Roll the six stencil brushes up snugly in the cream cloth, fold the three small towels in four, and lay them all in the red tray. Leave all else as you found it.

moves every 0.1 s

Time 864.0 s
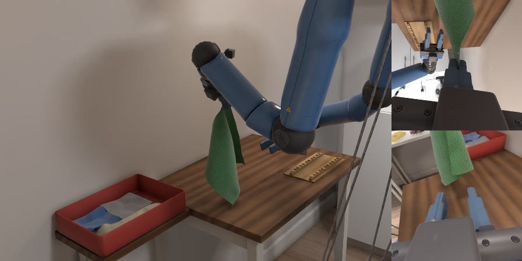C519 R550645608419525447445500583034e630592577 L518598584527576559430474566002e550592497

hold
hold
hold
hold
hold
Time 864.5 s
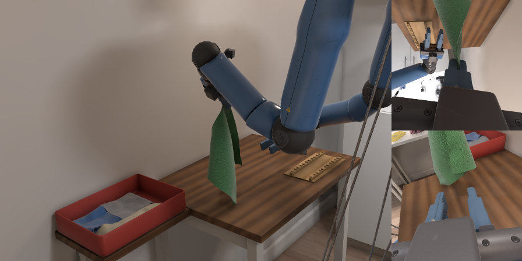C519 R550645608419525447445500583034e630592577 L518598584527576559430474566002e550592497

hold
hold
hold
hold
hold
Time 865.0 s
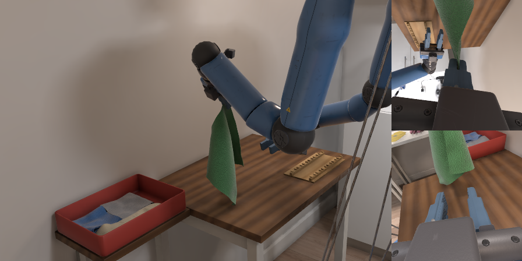C519 R550645608419525447445500583034e630592577 L518598584527576559430474566002e550592497

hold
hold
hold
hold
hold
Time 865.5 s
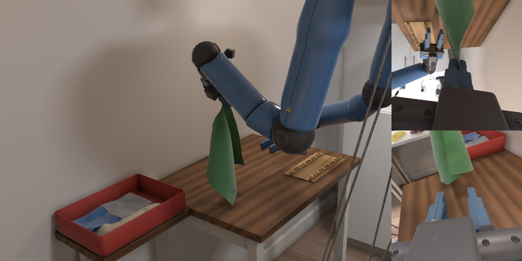C519 R550645608419525447445500583034e630592577 L518598584527576559430474566002e550592497

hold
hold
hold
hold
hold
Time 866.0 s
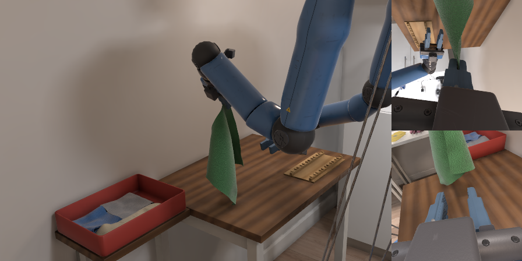C519 R550645608419525447445500583034e630592577 L518598584527576559430474566002e550592497

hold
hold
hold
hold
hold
